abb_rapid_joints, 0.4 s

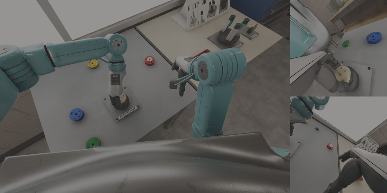R joints 13 -4 -17 144 -13 -115 7, 380 -156 961, -1 0 -100, 100 0 -1, 96, tips 15 -12 123, 21 106 124, 4 106 125. L joints 78 16 -94 80 106 -97 -121, 375 87 865, 0 0 -100, 100 -9 0, 51, tips 15 -14 124, 22 -79 125, 4 -80 125. Torso joints 323. Base. Camera 125 -6 1358, 44 -4 -90, -9 -100 0
T_ROB_R: MoveAbsJ [13.0,-4.1,-16.8,143.7,-13.0,-114.9,7.3], vmax, fine, tool0;
T_ROB_R: g_MoveTo 96.0;
T_ROB_R: Set_thumb [15.0,-12.0,123.1];
T_ROB_R: Set_index [21.2,105.6,124.3];
T_ROB_R: Set_middle [4.0,106.3,125.3];
T_ROB_L: MoveAbsJ [77.6,16.5,-93.7,79.9,105.6,-97.1,-120.7], vmax, fine, tool0;
T_ROB_L: g_MoveTo 50.5;
T_ROB_L: Set_thumb [15.3,-13.9,124.3];
T_ROB_L: Set_index [21.8,-79.2,125.5];
T_ROB_L: Set_middle [4.1,-79.6,125.1];
Set_torso [323.3];
Set_base [0.0,0.0,0.0];

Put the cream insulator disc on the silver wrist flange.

T_ROB_L: MoveAbsJ [77.7,16.5,-93.6,80.0,105.6,-97.2,-120.6], vmax, fine, tool0;
T_ROB_L: g_MoveTo 54.5;
T_ROB_L: Set_thumb [15.2,-11.5,124.5];
T_ROB_L: Set_index [21.7,-81.7,125.5];
T_ROB_L: Set_middle [3.9,-82.0,125.5];
Set_base [-0.1,-0.1,0.0];
